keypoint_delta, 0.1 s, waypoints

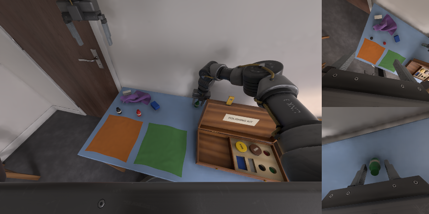R 273 613 516, 0 100 0, 98 0 -22, 51. L -266 175 475, 0 100 0, 100 0 0, 110. Base. Head 0 52. Camera 644, 0 78 62, 100 0 0

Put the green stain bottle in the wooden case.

R500499500504501499494501501 B500500500 E504499
